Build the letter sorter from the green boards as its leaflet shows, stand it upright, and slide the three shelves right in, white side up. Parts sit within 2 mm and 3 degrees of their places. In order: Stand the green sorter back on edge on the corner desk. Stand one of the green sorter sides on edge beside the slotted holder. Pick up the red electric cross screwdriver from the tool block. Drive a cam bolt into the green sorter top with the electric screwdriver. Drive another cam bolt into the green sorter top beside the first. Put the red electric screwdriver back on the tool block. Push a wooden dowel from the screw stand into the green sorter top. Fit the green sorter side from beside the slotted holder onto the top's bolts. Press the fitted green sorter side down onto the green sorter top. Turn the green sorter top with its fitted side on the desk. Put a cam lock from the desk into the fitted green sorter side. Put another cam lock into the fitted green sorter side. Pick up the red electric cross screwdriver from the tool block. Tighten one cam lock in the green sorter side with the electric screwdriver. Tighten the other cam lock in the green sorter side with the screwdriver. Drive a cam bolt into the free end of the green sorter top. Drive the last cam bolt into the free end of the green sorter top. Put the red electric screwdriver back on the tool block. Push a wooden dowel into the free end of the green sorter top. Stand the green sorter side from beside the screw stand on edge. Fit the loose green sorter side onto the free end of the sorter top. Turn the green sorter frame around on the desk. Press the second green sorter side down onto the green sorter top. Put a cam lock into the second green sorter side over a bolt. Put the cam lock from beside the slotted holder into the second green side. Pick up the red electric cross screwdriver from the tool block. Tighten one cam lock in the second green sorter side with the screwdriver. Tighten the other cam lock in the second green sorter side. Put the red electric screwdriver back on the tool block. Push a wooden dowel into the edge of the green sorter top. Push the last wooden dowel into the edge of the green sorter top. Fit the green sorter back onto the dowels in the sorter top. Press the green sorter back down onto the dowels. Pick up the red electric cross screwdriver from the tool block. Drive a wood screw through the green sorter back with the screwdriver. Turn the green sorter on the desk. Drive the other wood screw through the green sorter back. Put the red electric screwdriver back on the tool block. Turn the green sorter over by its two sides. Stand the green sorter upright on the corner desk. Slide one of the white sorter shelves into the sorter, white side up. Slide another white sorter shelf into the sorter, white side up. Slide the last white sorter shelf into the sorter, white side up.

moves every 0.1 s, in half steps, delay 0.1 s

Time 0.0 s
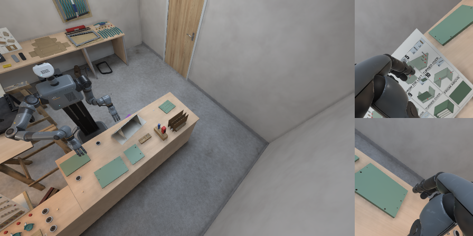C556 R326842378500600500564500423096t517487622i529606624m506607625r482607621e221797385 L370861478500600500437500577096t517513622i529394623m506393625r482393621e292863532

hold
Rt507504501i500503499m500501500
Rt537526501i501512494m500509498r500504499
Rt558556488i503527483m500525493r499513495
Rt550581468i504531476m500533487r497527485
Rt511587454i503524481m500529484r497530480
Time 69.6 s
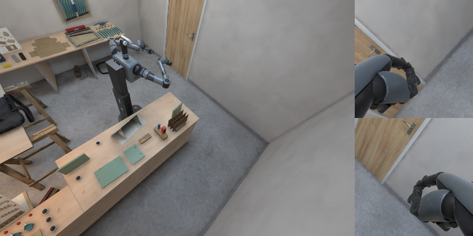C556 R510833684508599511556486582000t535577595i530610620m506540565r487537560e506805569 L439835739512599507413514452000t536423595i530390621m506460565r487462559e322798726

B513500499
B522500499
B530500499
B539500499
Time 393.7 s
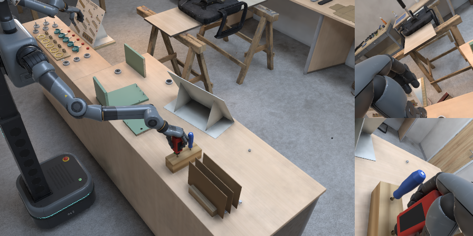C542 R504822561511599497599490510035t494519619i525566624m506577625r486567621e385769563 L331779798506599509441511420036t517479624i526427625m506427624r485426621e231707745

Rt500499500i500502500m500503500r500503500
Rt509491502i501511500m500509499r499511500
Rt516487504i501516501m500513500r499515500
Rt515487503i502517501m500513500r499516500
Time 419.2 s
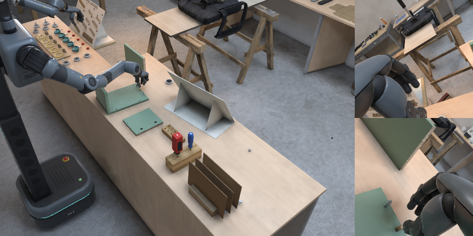C542 R442846718499600500547500588018t517530623i525565624m506564624r487540567e381780625 L331779799506599509441511420036t517479624i526427625m506427624r485426621e231707745

hold
hold
hold
R500502500
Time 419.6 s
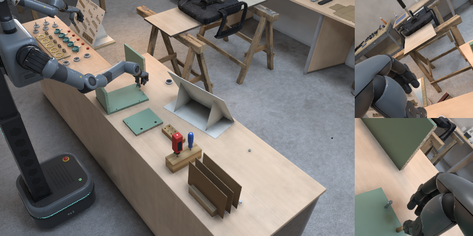C542 R442847719500600500547500588018t517530623i525565624m506564624r487540567e381779626 L331779798507599509441511420036t517479624i526427625m506427624r485426621e231707745

R500504500
R500506500
R500508500
R500508500
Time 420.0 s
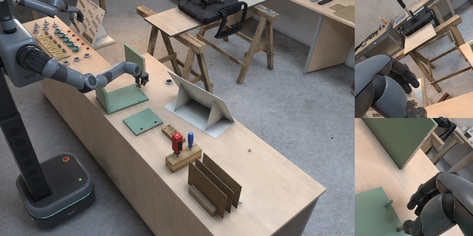C542 R442848719500600500547500588018t517530623i525565624m506564624r487540567e381779626 L331779798507599509441511420036t517479624i526427625m506427624r485426621e231707745

R500508500
R500508500
R500506502
R500500500
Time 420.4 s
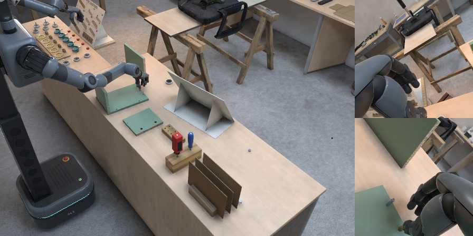C542 R442850719500600500547500588018t517529623i525565624m506564624r487540567e380779627 L331779798507599509441511420036t517479624i526427625m506427624r485426621e231707745

hold
hold
hold
hold
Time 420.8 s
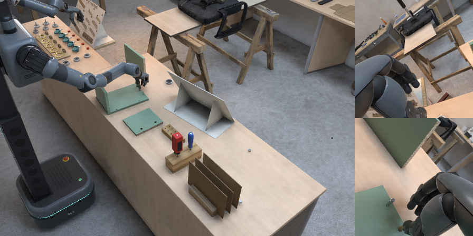C542 R442850719500600500547500588018t517529623i525565624m506564624r487540567e380779627 L331779798507599509441511420036t517479624i526427625m506427624r485426621e231707745

hold
hold
R500496500t500500501
R500492500
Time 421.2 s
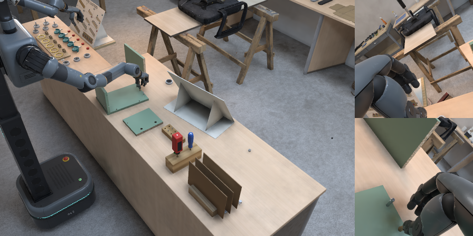C542 R442850719500600500547500588018t517529623i525565624m506564624r487540567e380779627 L331779798507599509441511420036t517479624i526427625m506427624r485426621e231707745

R504494502
R506496504
Rt500500499
hold
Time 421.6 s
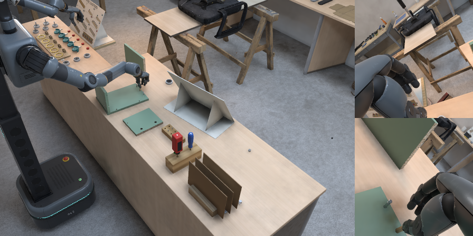C542 R443848719500600500547500588018t517529624i525565624m506564624r487540567e381778628 L331779798507599509441511420036t517479624i526427625m506427624r485426621e231707745

hold
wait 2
R500504500
R500508500
R500508500
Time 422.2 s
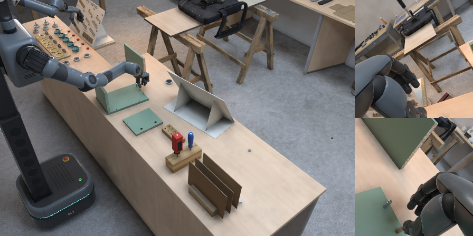C542 R443849719500600500547500588018t517529623i525565624m506564624r487540567e381778628 L331779798507599509441511420036t517479624i526427625m506427624r485426621e231707745

R500500500
hold
hold
hold
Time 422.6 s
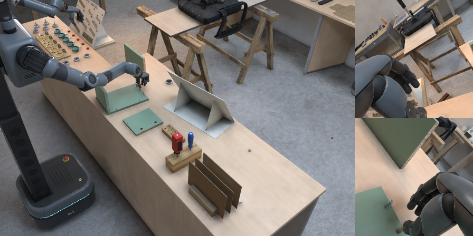C542 R443849719500600500547500588019t517529623i525565624m506564624r487540567e381778628 L331779798507599509441511420036t517479624i526427625m506427624r485426621e231707745

R500500498
hold
Rt500501501
R500498500
R500494500
R496492498
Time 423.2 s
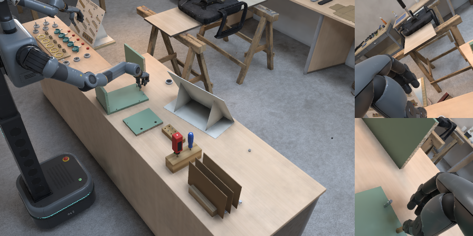C542 R443849719500600500547500588018t517530624i525565624m506564624r487540567e381778628 L331779798507599509441511420036t517479624i526427625m506427624r485426621e231707745

R488494498
R488498498t500499499
R494498498
hold
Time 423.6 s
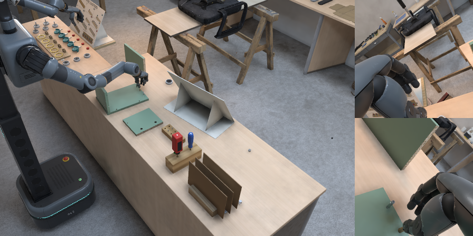C542 R441848719500600500547500588018t517530624i525565624m506564624r487540567e380780626 L331779798507599509441511420036t517479624i526427625m506427624r485426621e231707745

hold
hold
R500502500
R498506500
R498508502
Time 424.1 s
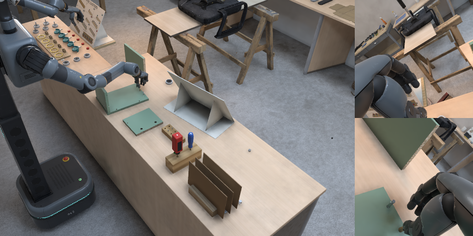C542 R441848719500600500547500588019t517529623i525565624m506564624r487540567e380780626 L331779798507599509441511420036t517479624i526427625m506427624r485426621e231707745

R500508500
R500508500
R500508500
R500508500
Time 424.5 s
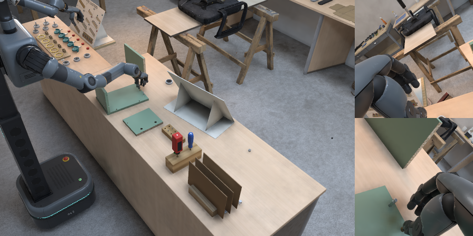C542 R441850719500600500547500588019t517529623i525565624m506564624r487540567e380780627 L331779798507599509441511420036t517479624i526427625m506427624r485426621e231707745

R500500498
Rt500501501
R502500500
hold
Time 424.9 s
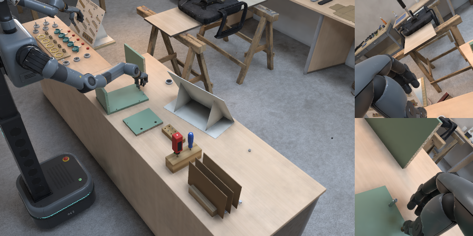C542 R441850719500600500547500588019t517529624i525565624m506564624r487540567e380780627 L331779798506599509441511420036t517479624i526427625m506427624r485426621e231707745

hold
hold
R500498500
R502494500
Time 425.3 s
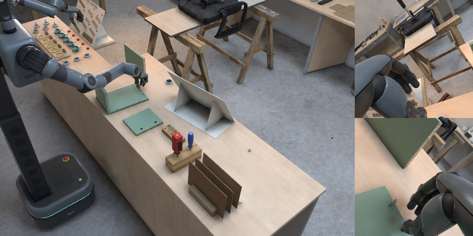C542 R441850719500600500547500588018t517529624i525565624m506564624r487540567e380780627 L331779798507599509441511420036t517479624i526427625m506427624r485426621e231707745

R506494498t500500499
R508496496
R506498496
hold
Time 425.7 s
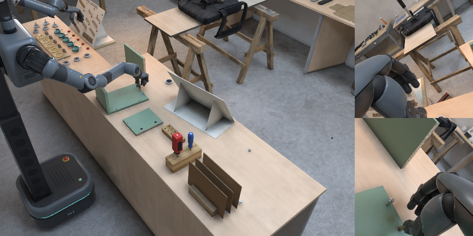C542 R442849718500600500547500588018t517530623i525565624m506564624r487540567e380779626 L331779798507599509441511420036t517479624i526427625m506427624r485426621e231707745

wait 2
R500502500
R500506500
R500510500
R500510500
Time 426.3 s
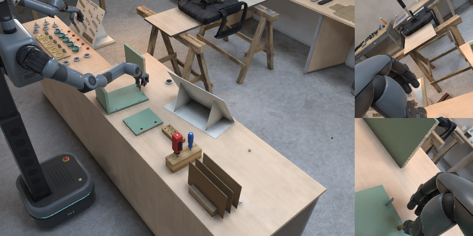C542 R442850718500600500547500588018t517530623i525565624m506564624r487540567e380779627 L331779798507599509441511420036t517479624i526427625m506427624r485426621e231707745

R500510500
R500514500
R500518498t500501501
R500522498
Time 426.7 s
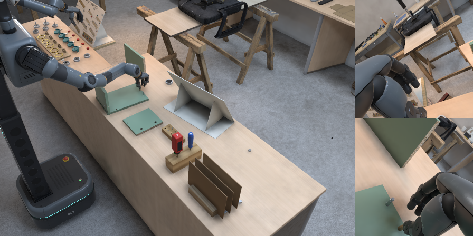C542 R442850719500600500547500588019t516529623i525565624m506564624r487540567e380778628 L330779798507599509441511420036t517479624i526427625m506427624r485426621e231707745

hold
hold
hold
Rt501502500 Lt504498500i500496500m500499500
Lt529484498i502478499m500487503r500496501
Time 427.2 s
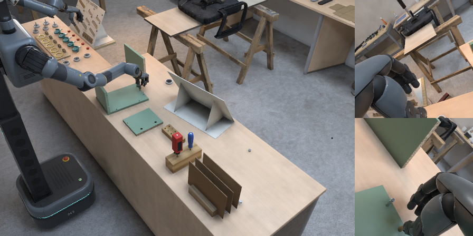C542 R442850719500600500547500588019t516528624i525565624m506564624r487540567e380778629 L330779798507599509441511420036t518479624i526426625m506427624r485426621e231707745

Lt549464486i504456491m500462502r498477501
Rt502503500 Lt547446469i506447481m500443492r496455494
Lt519438457i505456475m500442479r494443480
Lt493451464i503476482m500464481r495455477
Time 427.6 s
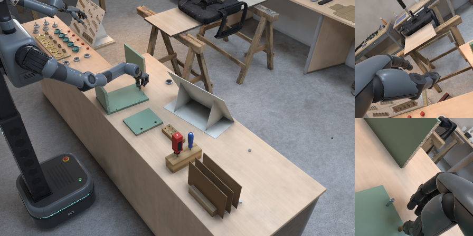C542 R442850719500600500547500588019t516529624i525565624m506564624r487540567e380778629 L330779798507599509441511420043t572437603i531376613m506378624r482392620e231707745

Lt485473480i501489490
Rt502503500 Lt494494496i500498498m500498498
Lt495503506i499507507m500526515r501508506
Lt492511513i498519516m500578511r505554521
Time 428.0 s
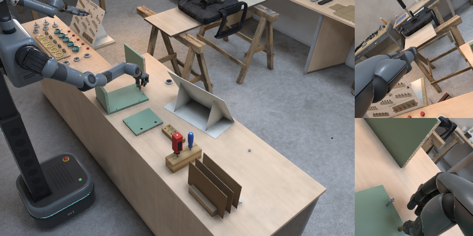C542 R442850719500600500547500588019t516529624i525565624m506564624r487540567e380778629 L330779798507599509441511420027t563401577i533360600m506355609r478358600e231707745

Lt483515515i497523517m500600472r509596497
Lt477515511m500573445r507589455
Rt502504499 Lt484512507i499511506m500528451r503549443
Lt490507502i499508504
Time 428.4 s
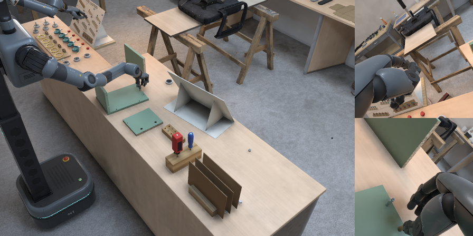C542 R442850719500600500547500588019t516529624i525565624m506564624r487540567e380778629 L330779798507599509441511420000t542417593i530383618m506460580r487461584e231707745

Lt497504502m500500493
Rt502504500 Lt498502501m500499495r500499494
R500520498 L506504502i500501500
R500516496 L510504500498502500500t499500499
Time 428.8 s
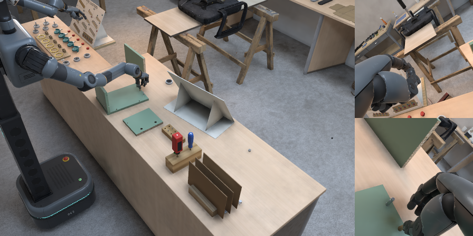C542 R442850719500600500547500588019t517529623i525565624m506564624r487540567e380778628 L330779798507599509441511420000t536423595i530390621m506460566r487463561e231707745

R500512496 L512504496496504500500m500500499
R500508498 L514502494494504500500
R500494498t502503500 L514502492494506500500
R500476500 L514504490494506500500
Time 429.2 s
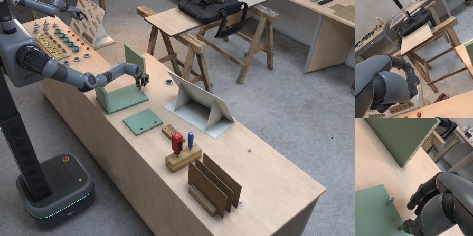C542 R442850718500600500547500588017t517531624i525565624m506564624r487540567e380779627 L332779797507600506439509422000t535422594i530390621m506460565r487463559e232707746

R500446502500496500500t501500500 L516504486492508500500
R500418500498490498500t499497500 L516502482492508500500
R500398500494482496500t498497500 L518502480490510500500
R500386502490474494500 L522502478488512500500
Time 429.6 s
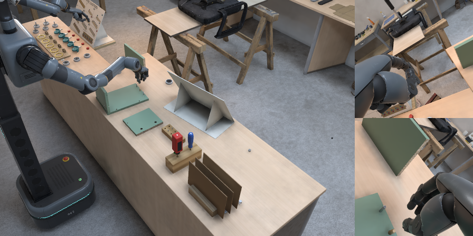C542 R442833718502600498540501592017t518531624i525565624m506564624r487540567e384778622 L337780793507600498433503426000t535422594i530390621m506460565r487463559e234708747

R500382504488468494500 L526504478488512500500
R498382502486464492500 L526506478488512500500
R484384502486462492500 L526506476486512500500
R464386504486458492500 L526504476486512500500
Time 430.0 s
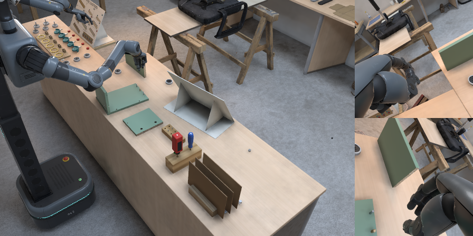C542 R441811718509599491519507598018t517530624i525565624m506564624r487540567e390772621 L342781788507599489427497432000t535422594i530390621m506460565r487463559e236709749

R438404503484456490500 L526504474488512500500
R412432505484456490500 L526504476488512500500
R392460505484458492500 L526504476486514500500
R382482505484462492500 L526504476486514500500
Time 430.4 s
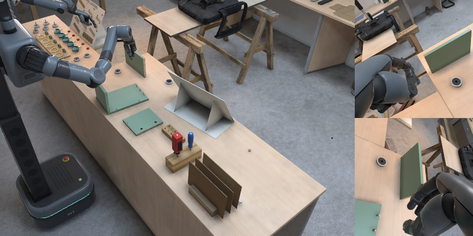C542 R426792719521597485488518598018t517530624i525565624m506564624r487540567e394767622 L348782782505597478421491440000t535422594i530390621m506460565r487463559e241712752

R378496505486464492500 L526504476486512500500
R378500505488466492500 L526506476488512500500
R378500505488466494500 L526506476488512500500
R378500505486466494500 L524504478488510500500
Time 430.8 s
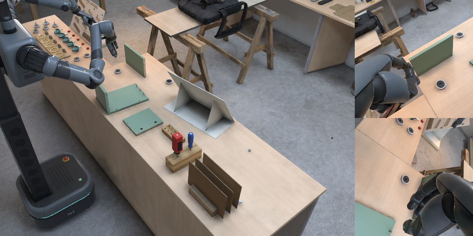C542 R397791719534593483462530587018t517530624i525565624m506564624r487540567e391770624 L354783776502594467415485450000t535422594i530390621m506460565r487463559e247715755

R378500505486466492500 L522502482490510500500
R378500505488466492500 L518504484490510500500
R376502503488466494500 L516504486492508500500
R378502503488466494500e481488546 L514502486494506500500
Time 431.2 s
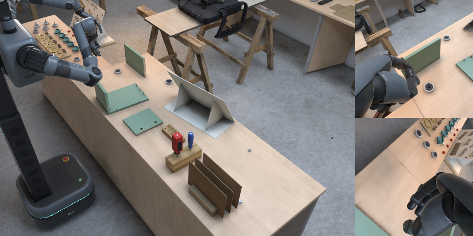C542 R370791720544588485443541572018t517530624i525565624m506564624r487540567e387770632 L359784772500592460411481458000t535422594i530390621m506460565r487463559e252717757

R392518503490470494500e494474540 L512500486494506498500e514500504
R418546501492476494500e494486526 L510502490494504498500
R450558499494486498500e488506510 L508502494496504500500
R478550500 L508502494
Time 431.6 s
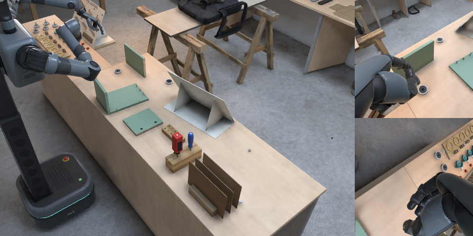C542 R353798720551585487434548558018t517530624i525565624m506564624r487540567e385767638 L361784770499590456410480461000t535422594i530390621m506460565r487463559e254718757

R494532500
hold
R500504498 L500498498498500500500
hold
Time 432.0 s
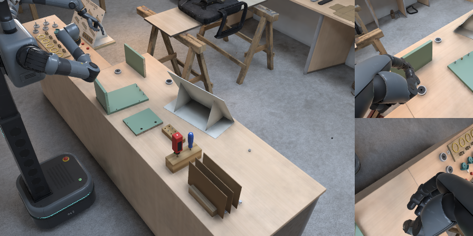C542 R351804720551585487434548557018t517530624i525565624m506564624r487540567e384769637 L362784769499589455410480462000t535422594i530390621m506460565r487463559e255718758

R500500500 L500500500500500500500
B500500498
B500500494
L500500500 B500500487
B500500479
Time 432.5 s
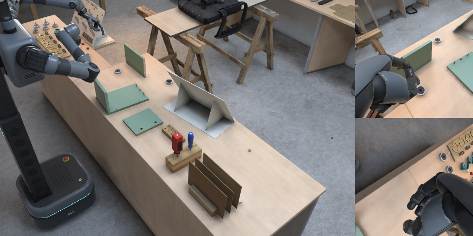C542 R352804720550585487434548558018t517530624i525565624m506564624r487540567e384769636 L363784769498589455409480463000t535422594i530390621m506460565r487463559e257718758

R502500498 L502500498 B500500471
B500500465
B500500460
B500500454
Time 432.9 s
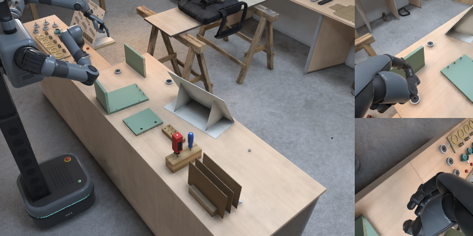C542 R360804713549585482440548564018t517530624i525565624m506564624r487540567e384769626 L375784761494589456406480472000t535422594i530390621m506460565r487463559e271718760

B500500449
R502500498 L502500498 B500500444
B500500439
B500500433
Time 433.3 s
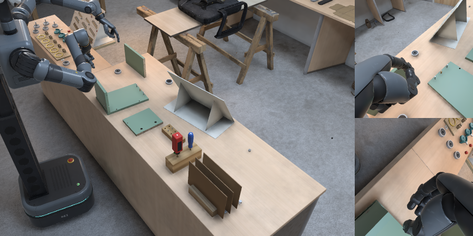C542 R373804700545585475451548573018t517530624i525565624m506564624r487540567e382769609 L395784745487589457403480487000t535422594i530390621m506460565r487463559e293718761

B500500428
L500498498 B500500425
B500500423
B500500421
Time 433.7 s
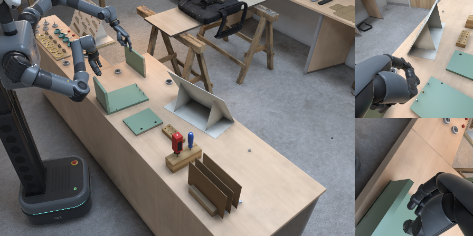C542 R386804679539585465468548582018t517530624i525565624m506564624r487540567e375769588 L418784718478589461402480509000t535422594i530390621m506460565r487463559e322718757

B500500418
L500500498 B500500416
B500500415
B500500415
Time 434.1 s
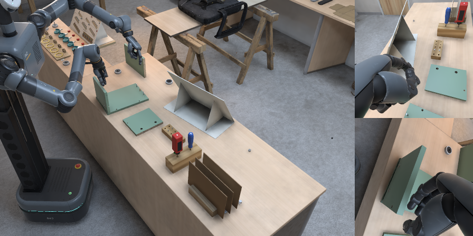C542 R395804653529585457489548587018t517530624i525565624m506564624r487540567e361769567 L436784683469589468408480533000t535422594i530390621m506460565r487463559e353718743

B500500415
B500500417
B500500418
B500500420
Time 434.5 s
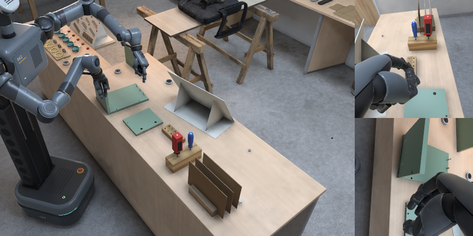C542 R398804625517585451512548587018t517530624i525565624m506564624r487540567e343769551 L444784643462589477419480555000t535422594i530390621m506460565r487463559e379718723

B500500423
B500500427
B500500430
L498498502 B500500434
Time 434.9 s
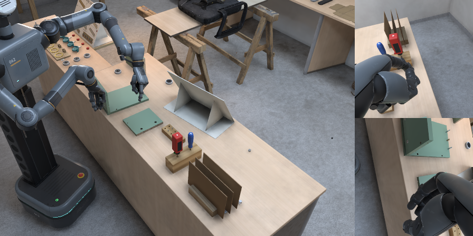C542 R393804599505585448531548582018t517530624i525565624m506564624r487540567e324769540 L443784606458589486434480572000t535422594i530390621m506460565r487463559e398718700

B500500439
B500500445
L500500502 B500500451
B500500456
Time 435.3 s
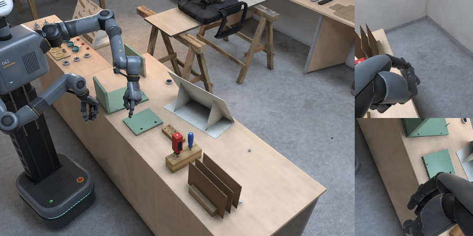C542 R387804582497586448544548576018t517530624i525565624m506564624r487540567e311769536 L437784581456589493446480582000t535422594i530390621m506460565r487463559e406718684

R500498502 B500500462
B500500469
L500500502 B500500475
R500500502 B500500481
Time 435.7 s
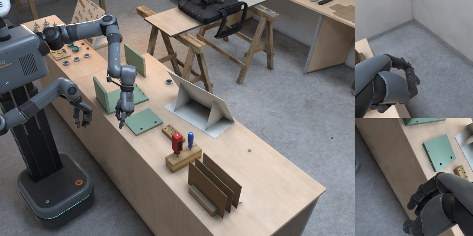C542 R380804570490585449554548570018t517530624i525565624m506564624r487540567e298769533 L430784562455590499457480588000t535422594i530390621m506460565r487463559e412718667

B500500488
R502500502 L502500504
B504500500
R500500502 B513500501
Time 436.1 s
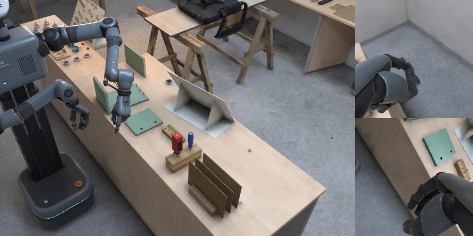C542 R378804567489585449556548568018t517530624i525565624m506564624r487540567e296769533 L427784558455590500460480589000t535422594i530390621m506460565r487463559e413718665

B523500500
L504504492 B533500500
B542500500
B549500500
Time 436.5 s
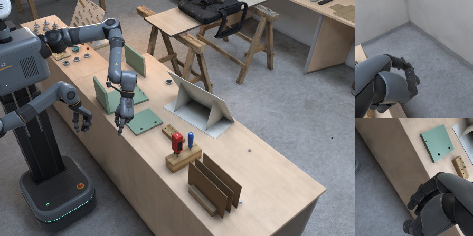C542 R384803561489585449556548568018t517530624i525565624m506564624r487540567e302769526 L433784552456590500460480590000t535422594i530390621m506460565r487463559e419718658

B554500500
B559500500
B563500500
B564500500
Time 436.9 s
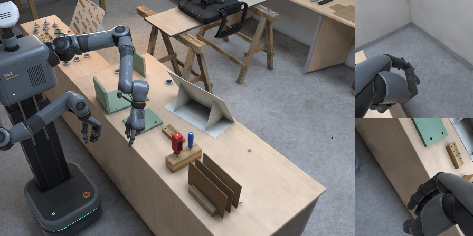C542 R399803542489585449556548568018t517530624i525565624m506564624r487540567e317769508 L448784534455590500460480590000t535422594i530390621m506460565r487463559e434718639

B563500500
B562500500
L498498502 B558500500
B553500500
